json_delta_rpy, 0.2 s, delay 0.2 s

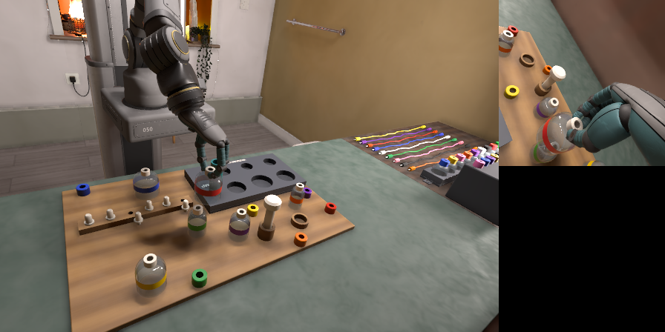R 543 -55 897, 0 0 -100, 96 29 0, 12, tips 12 27 104, 17 53 105, 3 51 104. Base. Camera 919 -292 1177, -64 57 -51, 60 79 13

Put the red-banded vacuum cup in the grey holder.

{"arm": {"position": {"x": -6.1, "y": 45.6, "z": -5.0}, "rotation": {"roll": -0.1, "pitch": 0.0, "yaw": 5.2}, "grip": 0.01}}
